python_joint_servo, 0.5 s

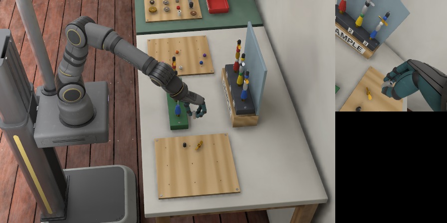R joints -12 14 -46 97 33 42 -38, 505 -195 162, 0 -1 -100, 98 -20 0, 10, tips 12 25 104, 21 47 106, 5 49 105. Torso joints 492. Base. Camera 360 -1191 1286, 3 67 -74, 100 -8 -3
arm.servo_j([-0.203, 0.239, -0.808, 1.685, 0.571, 0.732, -0.662])
arm.gripper.move(0.010)
arm.move_thumb(0.012, 0.025, 0.104)
arm.move_index(0.021, 0.047, 0.106)
arm.move_middle(0.005, 0.049, 0.105)
torso.move(0.492)
base.move(0.000, 0.000, 0.000)

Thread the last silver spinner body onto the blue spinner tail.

arm.servo_j([-0.428, -0.167, -0.673, 1.935, 0.070, 0.708, -0.286])
arm.gripper.move(0.000)
arm.move_thumb(0.013, 0.028, 0.104)
arm.move_index(0.020, 0.044, 0.105)
arm.move_middle(0.005, 0.048, 0.105)
